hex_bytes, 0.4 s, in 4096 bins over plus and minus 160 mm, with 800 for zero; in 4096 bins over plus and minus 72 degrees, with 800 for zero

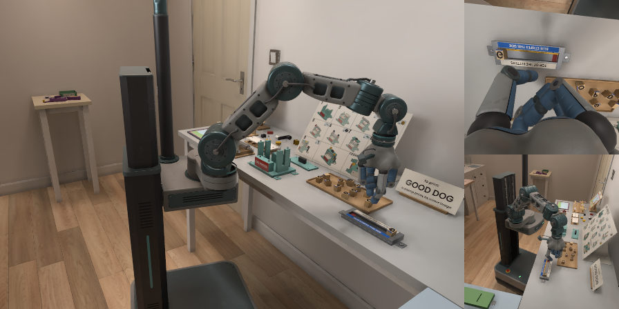R 428 444 854, 0 100 0, 13 0 99, 25, tips 0 -22 158, -22 0 94, 0 22 158, 16 0 122. Base. Camera 528, 1 36 93, 100 -2 0

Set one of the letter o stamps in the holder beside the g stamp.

8F0B067FE7FC800494D7D800800800800800800800800800800800800800800800
